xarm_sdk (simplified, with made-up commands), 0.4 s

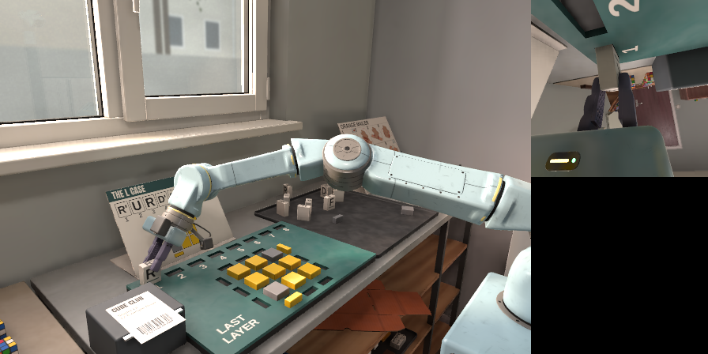R 682 456 63, -1 61 -79, -100 0 1, 18. Camera 40 817 445, 65 -71 -26, -73 -68 1
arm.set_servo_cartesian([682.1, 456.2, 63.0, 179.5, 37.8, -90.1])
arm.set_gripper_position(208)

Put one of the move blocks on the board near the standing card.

arm.set_servo_cartesian([682.1, 456.2, 57.3, 179.6, 37.8, -90.0])
arm.set_gripper_position(0)
